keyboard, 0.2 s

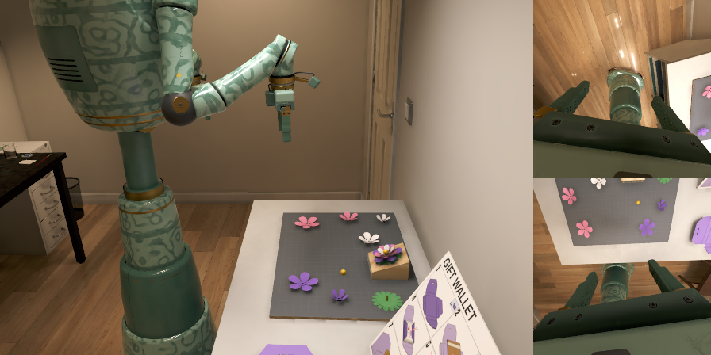R 29 375 1175, 1 100 0, 9 0 -100, 89. L -298 458 1701, 0 100 0, 82 0 -57, 110. Base. Camera 1611, -2 40 92, 100 5 0

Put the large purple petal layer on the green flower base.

R> d11 r15 s41 e6
